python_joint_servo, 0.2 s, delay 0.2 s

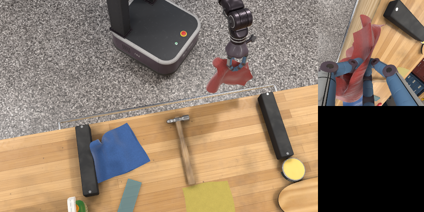R joints 36 144 144 -2 -68 13, 709 -490 1102, 29 -24 -93, 61 -70 37, 14, tips 0 -26 143, 7 -9 146, -2 -8 145. Torso joints 850. Camera 799 -1259 2419, -18 32 -93, 83 56 3
arm.servo_j([0.630, 0.144, 0.144, -0.031, -1.186, 0.223])
arm.gripper.move(0.014)
arm.move_thumb(0.000, -0.026, 0.143)
arm.move_index(0.007, -0.009, 0.146)
arm.move_middle(-0.002, -0.008, 0.145)
torso.move(0.850)

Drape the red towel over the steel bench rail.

arm.servo_j([0.630, 0.139, 0.139, -0.041, -1.095, 0.227])
arm.gripper.move(0.035)
arm.move_thumb(0.000, -0.017, 0.140)
arm.move_index(-0.025, -0.015, 0.123)
arm.move_middle(0.026, -0.015, 0.124)
